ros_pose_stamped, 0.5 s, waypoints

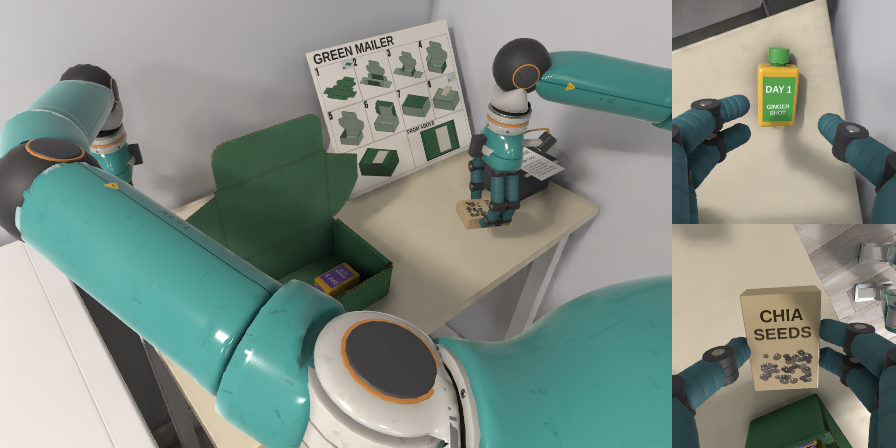R 498 -68 131, 0 0 -100, -100 0 0, 45, tips 0 -31 145, 12 31 146, -12 31 147. L 633 512 92, 15 2 -99, 98 13 15, 48, tips 0 33 145, 12 -32 146, -12 -32 147. Base. Camera -85 291 617, 76 -15 -64, -18 -98 2
right_pose: {position: {x: 0.4981, y: -0.0679, z: 0.1309}, orientation: {x: -0.708, y: 0.706, z: -0.002, w: 0.001}}
right_gripper: {position: 0.0449}
right_thumb: {thumb_x: 0.0000, thumb_y: -0.0314, thumb_z: 0.1454}
right_index: {index_x: 0.0115, index_y: 0.0306, index_z: 0.1463}
right_middle: {middle_x: -0.0115, middle_y: 0.0306, middle_z: 0.1466}
left_pose: {position: {x: 0.6327, y: 0.5116, z: 0.0917}, orientation: {x: 0.657, y: 0.750, z: 0.059, w: 0.049}}
left_gripper: {position: 0.0480}
left_thumb: {thumb_x: 0.0000, thumb_y: 0.0332, thumb_z: 0.1450}
left_index: {index_x: 0.0115, index_y: -0.0319, index_z: 0.1463}
left_middle: {middle_x: -0.0115, middle_y: -0.0319, middle_z: 0.1465}
base: {forward: 0.0000, left: 0.0000, turn_left: 0.000}

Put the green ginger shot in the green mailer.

right_pose: {position: {x: 0.4981, y: -0.0680, z: 0.1311}, orientation: {x: -0.710, y: 0.704, z: -0.001, w: 0.001}}
right_gripper: {position: 0.0306}
right_thumb: {thumb_x: 0.0000, thumb_y: -0.0185, thumb_z: 0.1426}
right_index: {index_x: 0.0115, index_y: 0.0203, index_z: 0.1443}
right_middle: {middle_x: -0.0115, middle_y: 0.0208, middle_z: 0.1448}
left_pose: {position: {x: 0.6357, y: 0.5127, z: 0.0527}, orientation: {x: 0.657, y: 0.750, z: 0.059, w: 0.049}}
left_gripper: {position: 0.0617}
left_thumb: {thumb_x: 0.0000, thumb_y: 0.0402, thumb_z: 0.1450}
left_index: {index_x: 0.0115, index_y: -0.0389, index_z: 0.1463}
left_middle: {middle_x: -0.0115, middle_y: -0.0389, middle_z: 0.1465}
